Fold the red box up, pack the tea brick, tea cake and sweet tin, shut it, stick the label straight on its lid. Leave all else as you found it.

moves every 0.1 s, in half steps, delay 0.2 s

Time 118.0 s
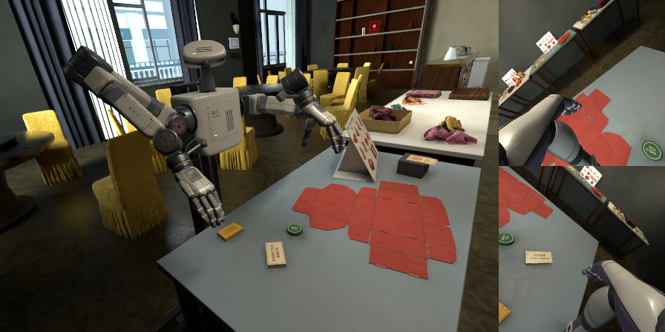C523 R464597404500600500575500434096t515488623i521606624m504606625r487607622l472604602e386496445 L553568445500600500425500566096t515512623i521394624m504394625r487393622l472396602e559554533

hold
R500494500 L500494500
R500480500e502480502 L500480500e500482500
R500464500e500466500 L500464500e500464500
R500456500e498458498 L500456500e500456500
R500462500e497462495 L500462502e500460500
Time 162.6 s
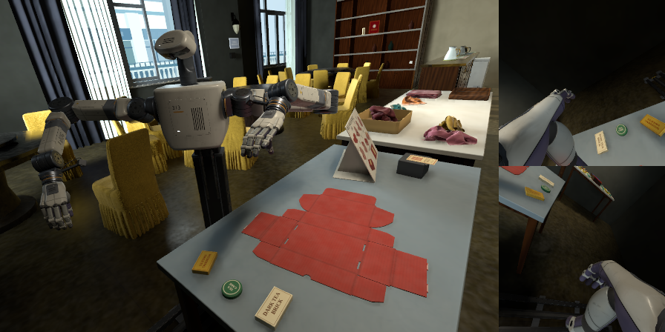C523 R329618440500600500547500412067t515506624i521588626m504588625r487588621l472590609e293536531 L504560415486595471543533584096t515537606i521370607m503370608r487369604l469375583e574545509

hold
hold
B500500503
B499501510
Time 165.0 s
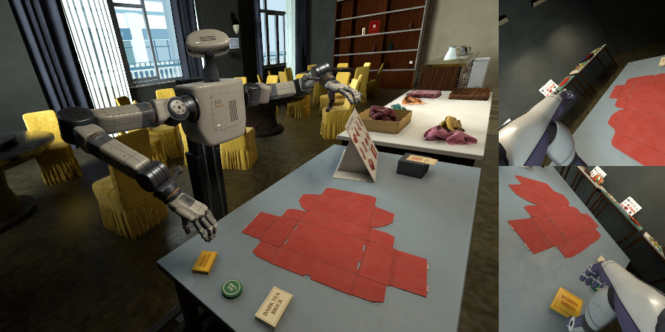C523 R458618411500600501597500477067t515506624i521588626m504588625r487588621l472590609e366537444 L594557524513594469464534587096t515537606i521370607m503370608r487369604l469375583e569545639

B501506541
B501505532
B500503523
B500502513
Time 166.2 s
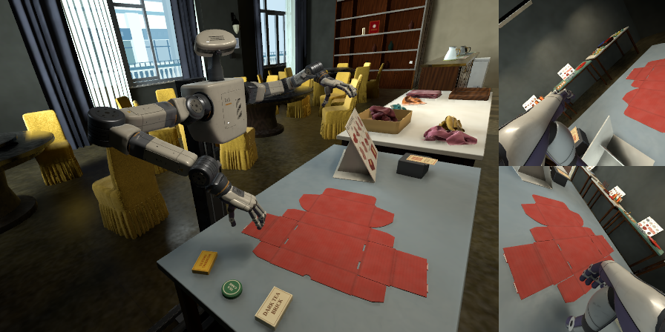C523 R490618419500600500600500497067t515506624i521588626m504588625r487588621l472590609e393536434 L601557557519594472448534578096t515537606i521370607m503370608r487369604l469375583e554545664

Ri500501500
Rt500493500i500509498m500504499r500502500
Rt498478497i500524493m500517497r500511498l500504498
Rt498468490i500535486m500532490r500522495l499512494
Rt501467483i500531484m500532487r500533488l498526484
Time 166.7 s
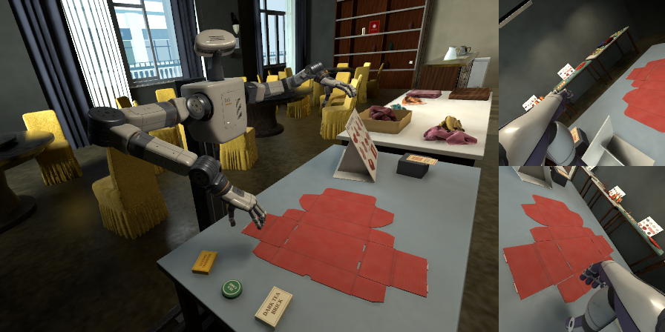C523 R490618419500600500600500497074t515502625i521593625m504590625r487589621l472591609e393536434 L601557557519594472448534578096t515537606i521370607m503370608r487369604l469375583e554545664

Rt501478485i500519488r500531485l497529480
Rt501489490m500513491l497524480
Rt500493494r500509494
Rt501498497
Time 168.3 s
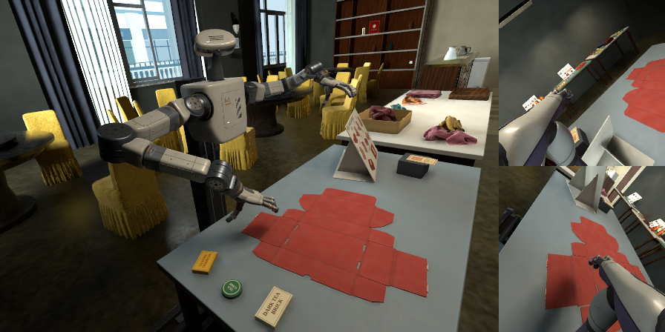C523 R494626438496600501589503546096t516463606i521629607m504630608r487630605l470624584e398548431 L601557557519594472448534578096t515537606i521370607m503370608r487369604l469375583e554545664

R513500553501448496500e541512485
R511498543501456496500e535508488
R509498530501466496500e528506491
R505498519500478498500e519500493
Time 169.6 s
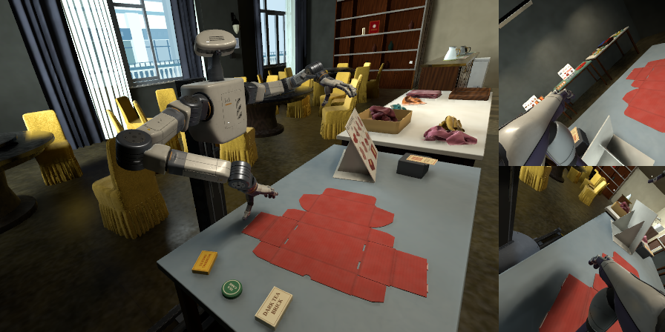C523 R498632454501600501553499585096t516463606i521629607m504630608r487630605l470624584e413554426 L601557557519594472448534578096t515537606i521370607m503370608r487369604l469375583e554545664

R500552500
R500540500
R498526498
R495514493
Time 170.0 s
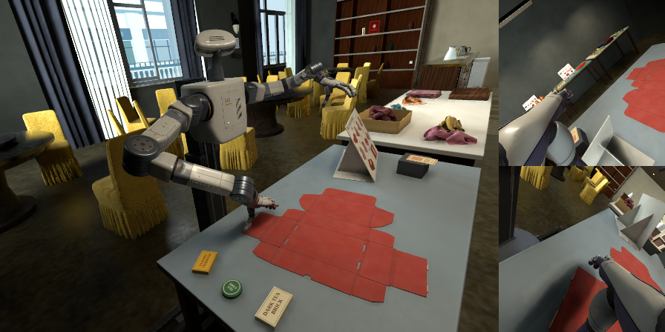C523 R498644454500600501553500585096t516463606i521629607m504630608r487630605l470624584e417559426 L601557557519594472448534578096t515537606i521370607m503370608r487369604l469375583e554545664

R492504486
R492502488500500500500t499501501
Rm500498502
hold
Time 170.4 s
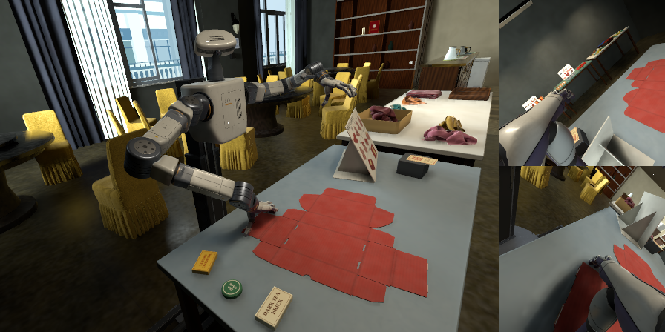C523 R498647453500600501553499585096t516463606i521630607m504632607r487630605l470624584e417560426 L601557557519594472448534578096t515537606i521370607m503370608r487369604l469375583e554545664

hold
R502502502t500508508i500488510m500487511r500488510l502489511
Rt500512510
R502504502t500512509i500495504m500486510r500487509l502494506
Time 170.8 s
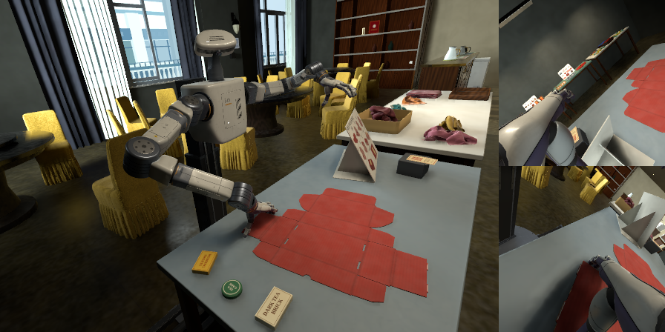C523 R497647452500600501553499585096t515464606i521630607m504632608r487630605l470624585e416560426 L601557557519594472448534578096t515537606i521370607m503370608r487369604l469375583e554545664

Rt500507506i500498501m500497500r500498501
Rt500503501i500497501m500497499r501498501
Rt500504501i500496502
Rr500497501
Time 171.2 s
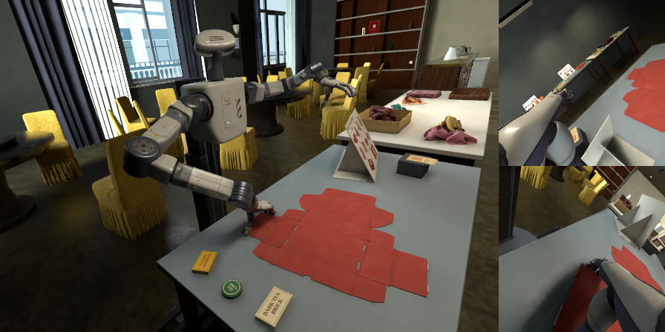C523 R498646453501600502553498585096t515467611i521624613m504627613r487623612l473614595e416560426 L601557557519594472448534578096t515537606i521370607m503370608r487369604l469375583e554545664

Rt499506504i500494503m500497502l499500500
R498510502499502504500r500498501
R499508518499508504500r500499500
R501510539498516502500
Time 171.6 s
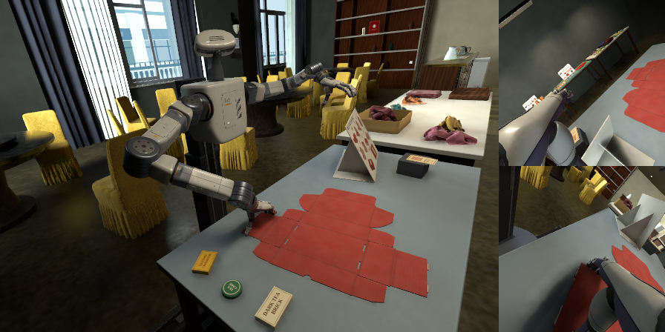C523 R498646453501600502553498585096t515467609i521623613m504626612r487623611l472613596e416560426 L601557557519594472448534578096t515537606i521370607m503370608r487369604l469375583e554545664

R505510554498520502500t502506503m500499501
R508510558499522504500e509500497
R511510561499524504500e517502497
R515510566499526504500t503506504r499500500
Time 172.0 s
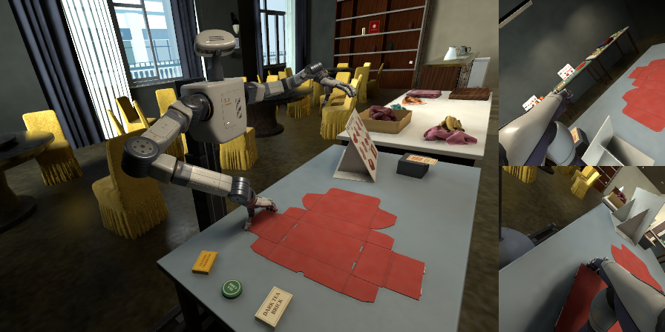C523 R499646461501600501563498578096t513467610i521623613m504625612r487623611l472613596e415559426 L601557557519594472448534578096t515537606i521370607m503370608r487369604l469375583e554545664

R518510568499528504500
R522510571500530502500
R528510570500530502500
R534510571500530502500
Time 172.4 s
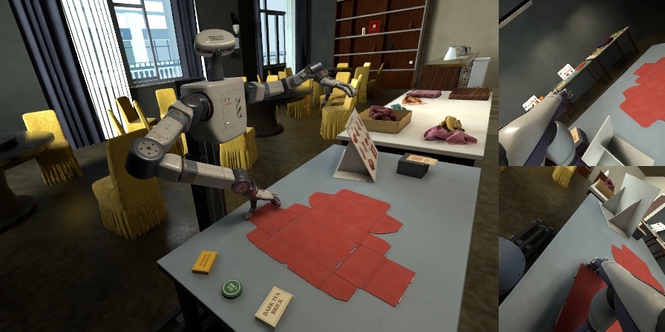C523 R503646474501600501576499565096t515468610i521623613m504625612r487623611l472613596e419561426 L601557557519594472448534578096t515537606i521370607m503370608r487369604l469375583e554545664

R538510572500534502500
R543510569500536502500i499496502r501500500
R549510566500536502500
R556510563500536502500
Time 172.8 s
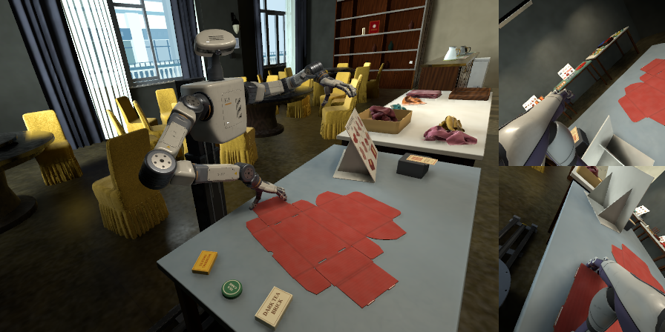C523 R510646489501600501589498546096t515468610i521623613m504625612r487623611l472613596e426571427 L601557557519594472448534578096t515537606i521370607m503370608r487369604l469375583e554545664

R558510559498536502500
R561510556498538502500e576576552
R564510550500538502500
R567510545500536502500
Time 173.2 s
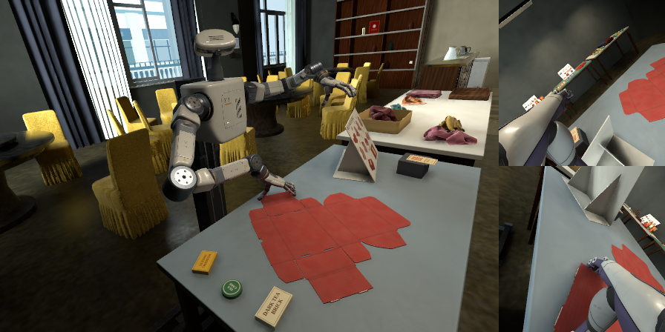C523 R522646502501600501598498522096t515468610i521623613m504626612r488624611l472613596e438588435 L601557557519594472448534578096t515537606i521370607m503370608r487369604l469375583e554545664

R566510538500536502500
R567510534500536502500
R566510526500534502500
R567510520500534502500
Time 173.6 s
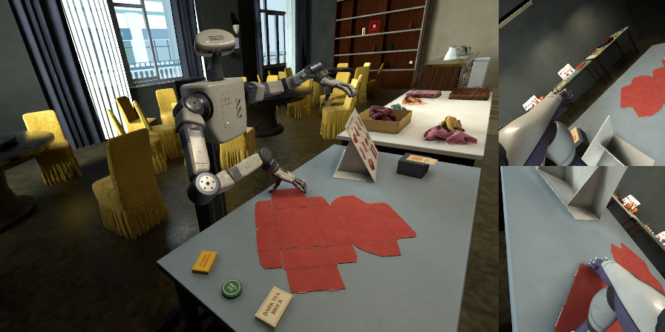C523 R535646511501600501600499496096t515468610i521623613m504625612r488624611l472613596e453601447 L601557557519594472448534578096t515537606i521370607m503370608r487369604l469375583e554545664

R567510514500532502500e561518554
R563510509500532502500e556512549
R558510502500530502500t500505504
R555510498500528502500t500504503i500495503m500497502
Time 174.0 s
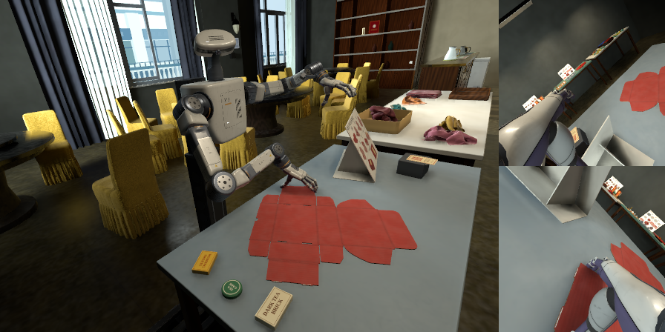C523 R549646515501600500596499473096t515468610i521623613m504625612r488624611l472613596e466607459 L600557557519594472448534578096t515537606i521370607m503370608r487369604l469375583e554545664

R552512493500526500500
R549512488500526500500
R546512484500524502500
R540512483500520502500t503505503i500496502m499499501
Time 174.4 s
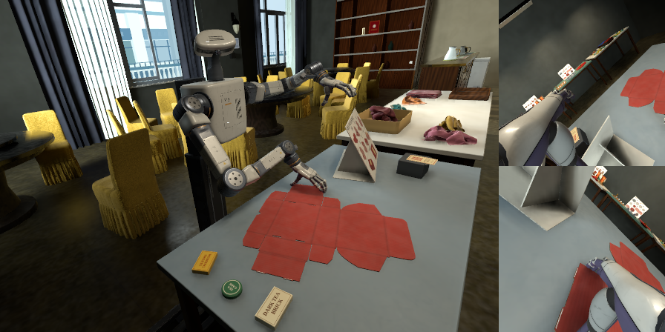C523 R561646515502600500590498456096t514467610i521622614m504624613r488624611l472613596e476608468 L600556557519594472448534578096t515537606i521370607m503370608r487369604l469375583e554545664

R523512486500512502500t501505503m499498501
hold
R501512494502504502500
hold
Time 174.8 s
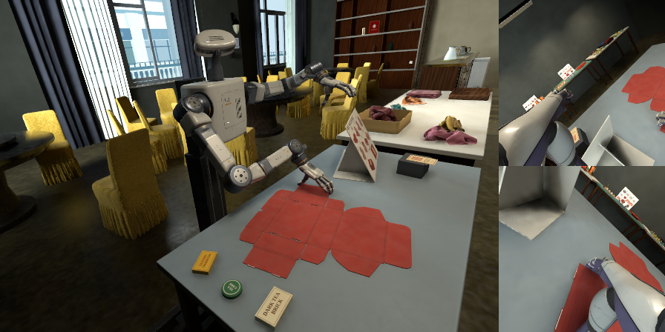C523 R567646513502600499584498446096t514467609i521621614m504624613r488624611l472613596e481607473 L601557557519594472448534578096t515537606i521370607m503370608r487369604l469375583e554545664

R502502498500500500500
hold
hold
hold
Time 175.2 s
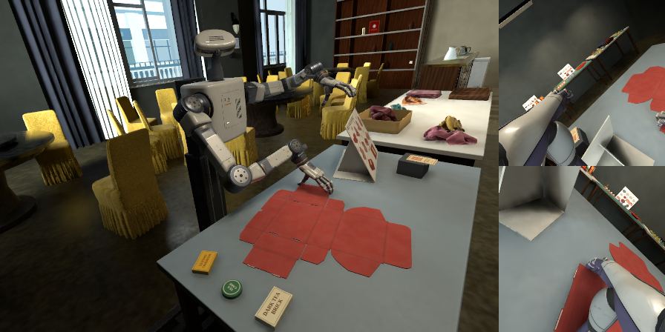C523 R567646513502600500584498446096t514468610i521621614m504623613r488624611l472613596e481607474 L601557557519594472448534578096t515537606i521370607m503370608r487369604l469375583e554545664

hold
R500500500500500500500
hold
hold
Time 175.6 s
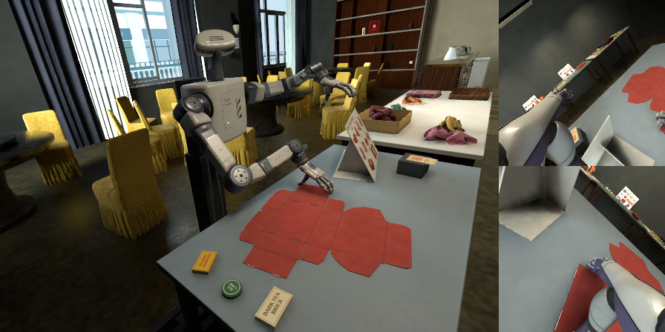C523 R567645513502600500584499446096t514468610i521621614m504623614r488624611l472613596e481607474 L601557557519594472448534578096t515537606i521370607m503370608r487369604l469375583e554545664

hold
R500500500500500500500
hold
hold
hold
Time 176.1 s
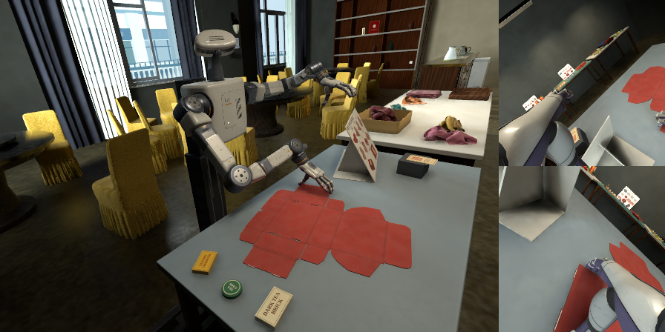C523 R567645513501600500585499447096t514471612i521620615m504623614r488624611l472613596e481607473 L601557557519594472448534578096t515537606i521370607m503370608r487369604l469375583e554545664

hold
Rt501500500i500500499m500501499r500501499l499503497
Rt501496497i500505496m500505497r500504497l499507494
Rt501493495i500509493m500507495r500507494l498510490
Rt500493494i500509493m500506495
Rt500496497
R500498500l499504496
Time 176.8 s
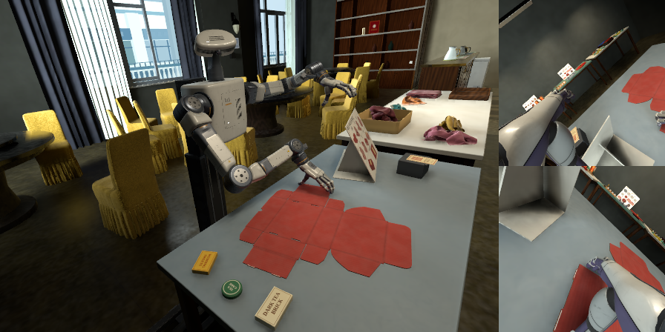C523 R567645513501600500585499447096t515467609i521624611m504627611r488627608l471618591e481607473 L601557557519594472448534578096t515537606i521370607m503370608r487369604l469375583e554545664

R500478498500504500500
R497450495
R487426494498500500500
R471420491498496500500
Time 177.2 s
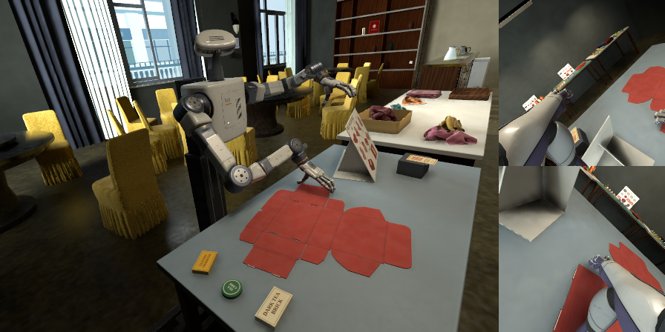C523 R567644513501600500584499446096t515463606i521630607m504630608r488631605l470624585e481607473 L601557557519594472448534578096t515537606i521370607m503370608r487369604l469375583e554545664

R447428490498494498500e484490463
R423442486497492495500e466496453
R409452484495492495500e452500451
R404456483497490495500e445500454
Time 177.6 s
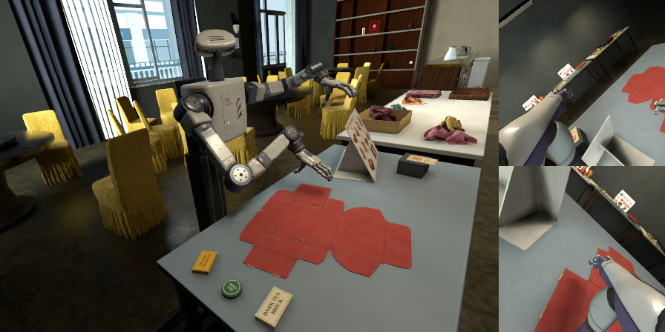C523 R561628511503600499585497447096t515463606i521630607m504630608r488631605l470624585e481604469 L601557557519594472448534578096t515537606i521370607m503370608r487369604l469375583e554545664

R404458483497490495500e443498453
R406460483497490495500e447496458
R435474488496494497500e465496471
R472490495
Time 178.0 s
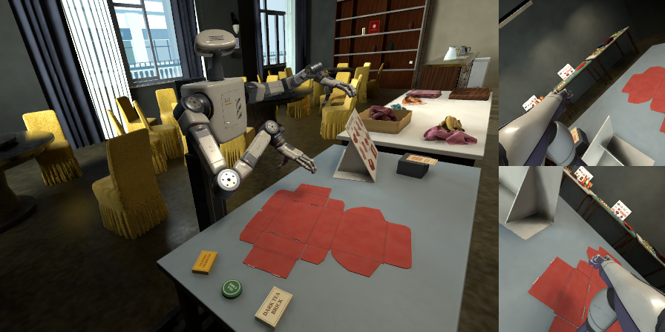C523 R542618507508600497588491453096t515463606i521630607m504630608r488631605l470624585e470604459 L601557557519594472448534578096t515537606i521370607m503370608r487369604l469375583e554545664

hold
hold
hold
hold
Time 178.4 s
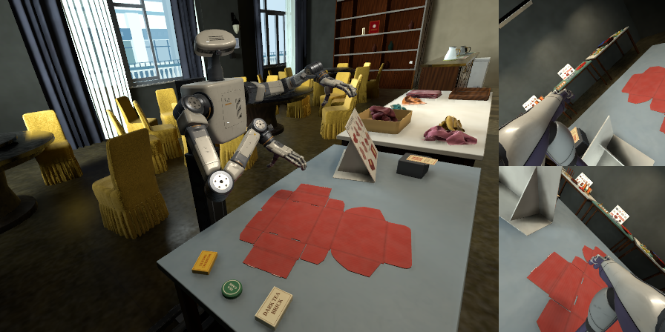C523 R533614506510599496589489456096t515463606i521630607m504630608r488631605l470624584e465603455 L601557557519594472448534578096t515537606i521370607m503370608r487369604l469375583e554545664

B500498500
B499490501
B496476503
B493463505
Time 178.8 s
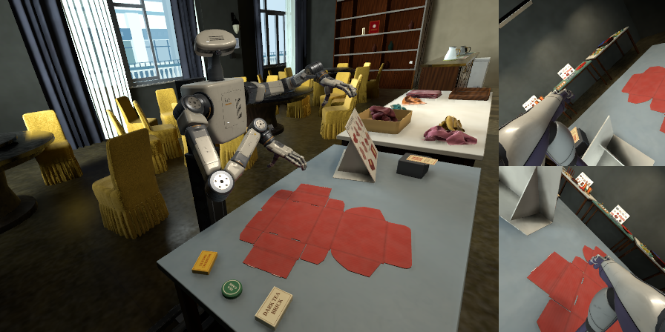C523 R533614506509599495589490456096t515463606i521630607m504630608r488631605l470624584e466603455 L601557557519594472448534578096t515537606i521370607m503370608r487369604l469375583e554545664

B491451506
B490444507
B489440508
B488440508
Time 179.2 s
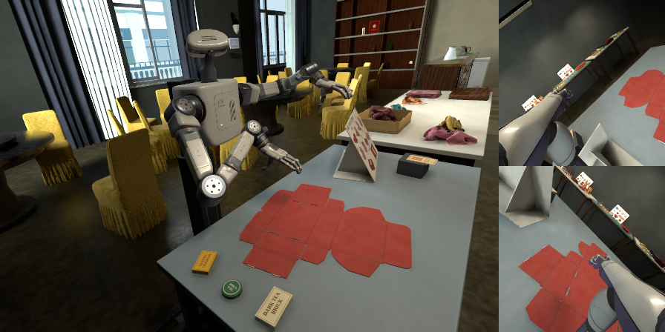C523 R525614496509599495590490457096t515463606i521630607m504630608r488631605l470624584e457603444 L591557548519594472447534577096t515537606i521370607m503370608r487369604l469375583e543545654

B488443507
B490450506
B492459506
B494471504
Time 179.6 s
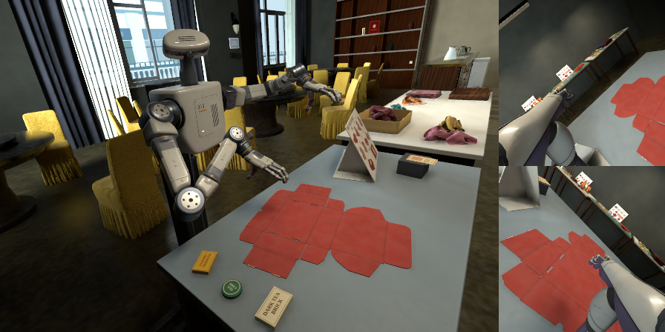C523 R508614478509599496591490459096t515463606i521630607m504630608r488631605l470624584e442603425 L574557531520594473445534576096t515537606i521370607m503370608r487369604l469375583e523545637

B496485502
hold
hold
R504500503500500500500
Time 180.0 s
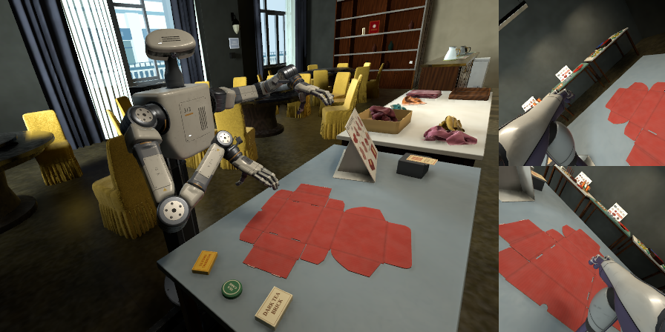C523 R499614468510599496591490460096t515463606i521630607m504630608r488631605l470624584e434603414 L564557522520594473444534576096t515537606i521370607m503370608r487369604l469375583e513545628

hold
hold
hold
hold
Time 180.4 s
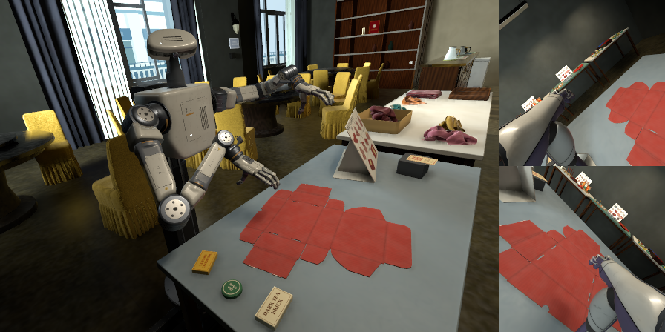C523 R500614469510599496591490460096t515463606i521630607m504630608r488631605l470624584e435603415 L565557523520594473444534576096t515537606i521370607m503370608r487369604l469375583e513545628

hold
hold
hold
hold
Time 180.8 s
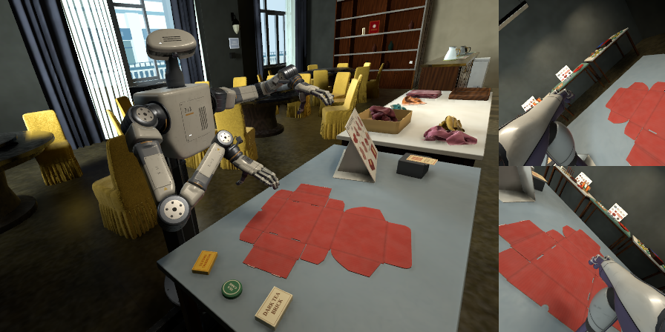C523 R500614469510599496591490460096t515463606i521630607m504630608r488631605l470624584e435603415 L565557523520594473444534576096t515537606i521370607m503370608r487369604l469375583e513545628

Lt500498503i499503504m500507503r500502501
Lt501492509i497510510m500539507r500519508l501507508
Lt501485513i495519514m501572490r500565504l504540522
Lt500481513i496521513m502573467r502581477l508575507
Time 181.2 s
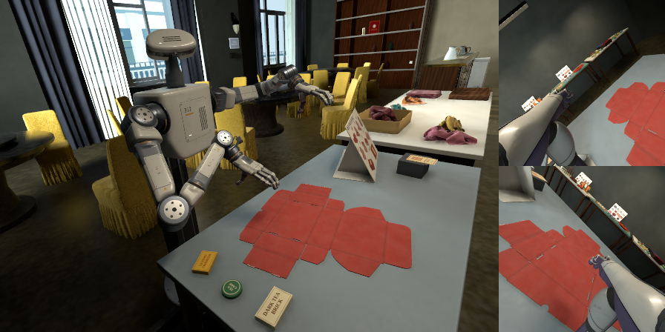C523 R500614469510599496591490460096t515463606i521630607m504630608r488631605l470624584e435603415 L565557523520594473444534576096t515536606i521371608m504371609r487369604l469375583e513545628

Lt500484509i497515508m503545461r503564454l508575472
Ll505544459
Lt500495502m501504491
Lm500501497l501501489
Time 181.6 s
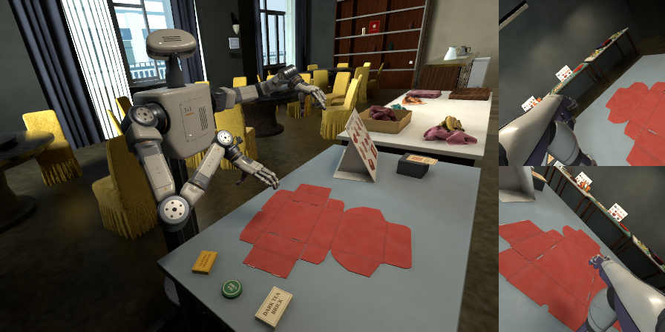C523 R500614469510599496591490460096t515463606i521630607m504630608r488631605l470624584e435603415 L565557523520594473444534576080t515517621i516392623m505453584r489453586l477450592e513545628

Lr500500498l501500495
Rt500502502i499497504m500493504r500499501 Ll501500496
Rt500509508i497490510m500462508r499480508l500495506 Lr500500499
Rt500516513i495484513m501428491r500433502l503463521 Ll500500499
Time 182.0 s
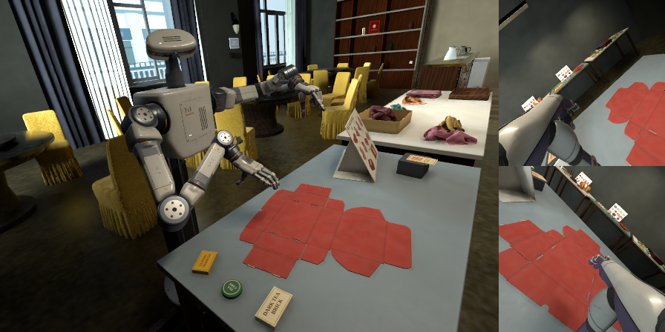C523 R500614469510599496591490460096t515463606i521630607m504630608r488631605l470624584e435603415 L565557523520594473444534576071t515512623i515396624m506456574r490459567l479461562e513545628

Rt501519513i495479513m502427466r501419476l507426508
Rt503516509m503454460r503437453l508424473
Rt500510504l507455455
Rl503488469
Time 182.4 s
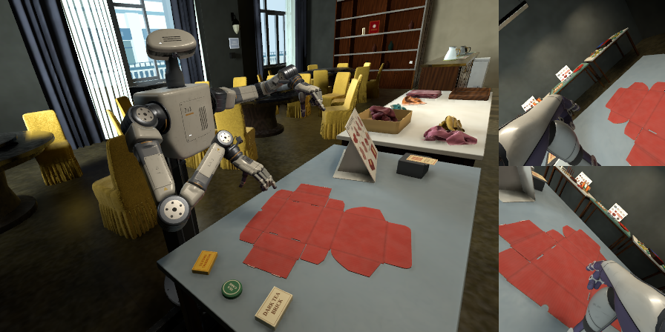C523 R500614469510599496591490460094t515478619i516615620m505560601r488566606l472584606e435603415 L565557523520594473444534576071t515512623i515396624m506456574r490460566l479461560e513545628

Rl501499491
R500504500t499510502i500494502r500500498l500500496 L499506496500502500500t500495501i500505501
R500528498t500516501i500488502 L493530470506512501500t500489501i500512501
R501556496t500515498i500488501 L488558443510524502500t500486501i500511501
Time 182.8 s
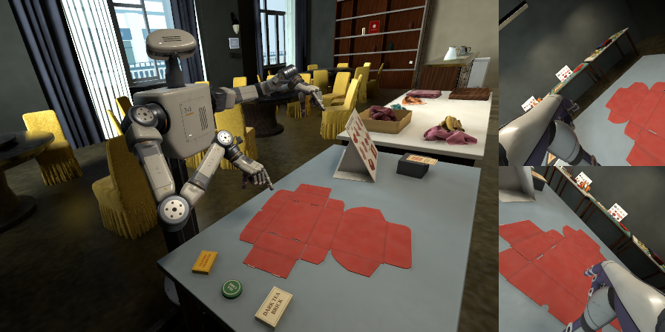C523 R500614469510599496591490460071t516488623i515606624m506543575r490540567l479539563e435603415 L565557523520594473444534576071t515512623i515396624m506456574r490460566l479461560e513545628

R503568496t500511494i500489497 L485574426512530502500t500490502i500506501m500500499r500500499l500500499
R503566496t500510487i500490490 L485576424512530502500t500497500i500499499m500500501r500501500l501500500
R500562500t501510485i501487483e472508497 L483572426512530502500t500490500i500508500m500500499r500500499l500500499
R498558500t500505491i501489486e478506498 L483572428512530502500t501474498i502525498m500500497r500500497l501499498
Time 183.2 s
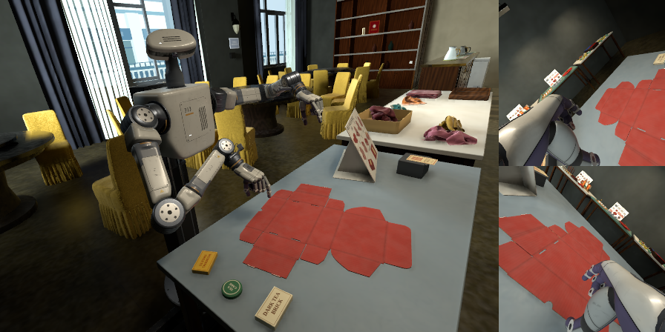C523 R500624468510599496591490460047t515506622i515591625m506543575r490540566l478539560e429606414 L562567513515596476455528585051t515499625i515408626m506456574r490460566l478461560e519549621

R498538500t500505494i500497493 L483574428512530502500t500501499i500499499m500500501r500500501l500499500
Rt499500500i499501501 L483574426512532502500m500500502r500500501l500500501
Rt500506499i500496500m500500498r500500499l500500499 L485574426512530502500t499515500m500500502r500500502
Rt500501498i500498498m500500499r500500501l501500500 L483574428512530502500e531524418
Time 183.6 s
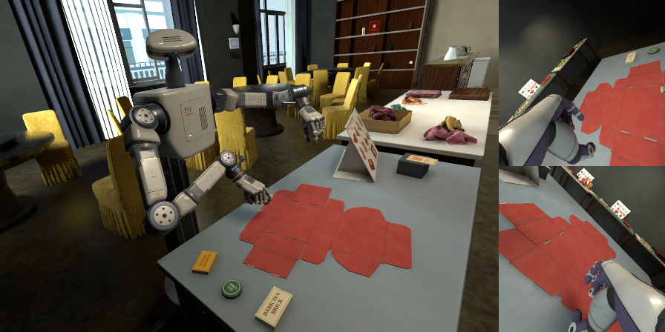C523 R500635468510599496591490460030t516515609i516577608m506543575r490540566l478539560e424607414 L559583498509598482475520595027t516482625i516424626m506456572r490460564l479460558e529557607

Rt500506499i501494498m500500499r500500499l501500499 L483572428512530502500e525526417
Rt500499499i500501499m500500501r500500501l501500500 L483570428512530502500e520530412
L483576426512530502500e515532407
L484574428512530502500e508530408
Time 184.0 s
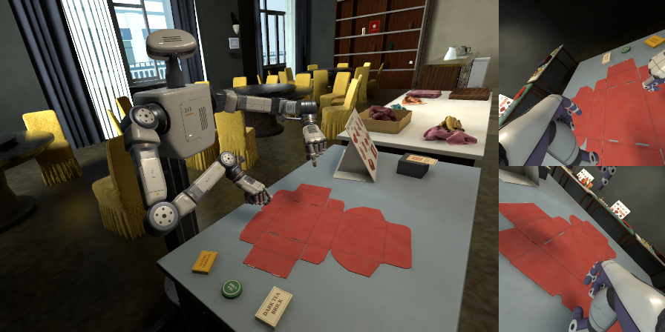C523 R500635468510599496591489460025t516519607i516575608m507543573r490540566l479539559e424607414 L555599482504599490497511599049t515497625i515409625m506456574r490460566l478461560e535563590

L485578436510526502500e503528415
L487580449508520501500
L493584470504512501500
L496580489
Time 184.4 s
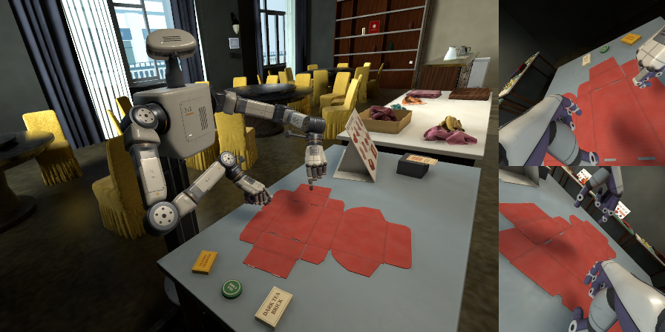C523 R500635468510599496591490460027t516518607i516576608m506543574r490540566l479539559e424607414 L551615468500600498518502598049t515497625i515409625m506456574r490460566l478461560e537569571

L500550500
L500518502500500498500
L500500500
hold
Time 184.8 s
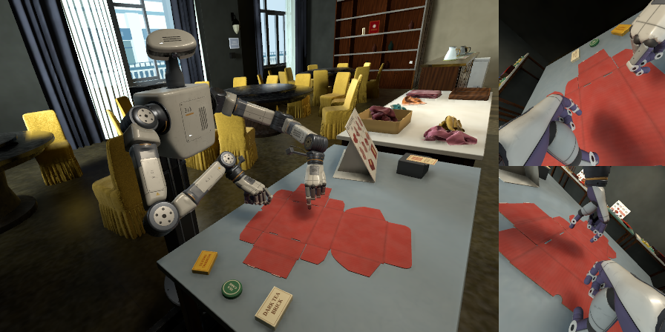C523 R500635468510599496591490460027t516518607i516576608m506543574r490540566l479539559e424607414 L550630464499600500524500597049t515497625i515409625m506456574r490460566l478461560e535576564

hold
hold
R500522500 L500528500
R500544500 L500552498
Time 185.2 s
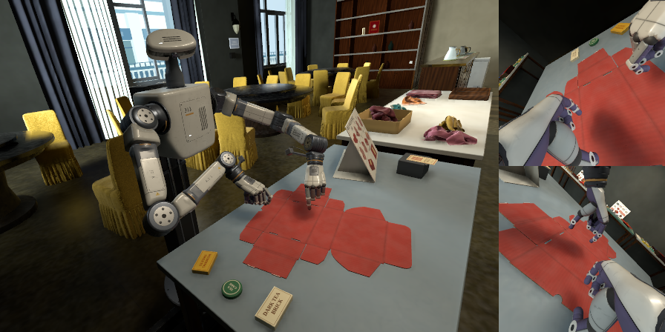C523 R500635468510599496591490460027t516518607i516576608m506543574r490540566l479539559e424607414 L550630464500600500524500597049t515497625i515409625m506456574r490460566l478461560e535576564

R500550498 L498558498
R501540496 L500546498
R500532498 L500538500
R500522500 L500530500
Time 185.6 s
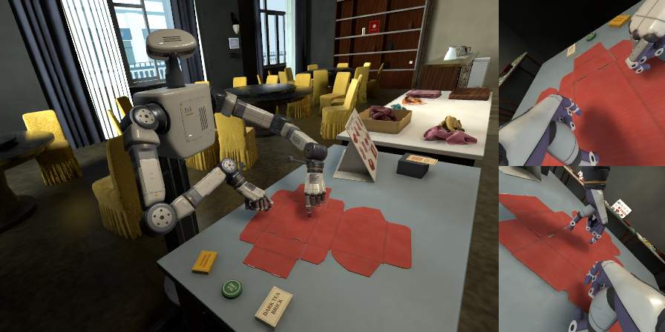C523 R500643468510599496591490460027t516518607i516576608m506543574r490540566l479539559e422609415 L550640464500600500524500597049t515497625i515409625m506456574r490460566l478461560e533580563

R507512497 L500534502
R516508491e509494496 L500544502
R523508488 L501546504t500497500
R523508486t501500500
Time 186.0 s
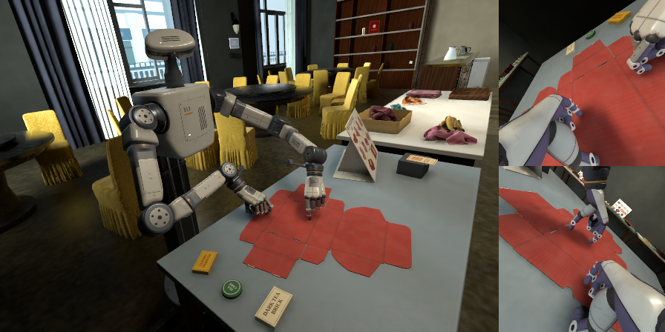C523 R500646468510599496591489460027t515518606i516576608m506543574r490540566l479539559e420609415 L550642463501600499524501597051t515500624i515411625m506456574r490460566l478461560e532582562

R516508489 Lt501494501i500496501
Li499495501
R509508494 Lt500493501
Lt500493501i499494500
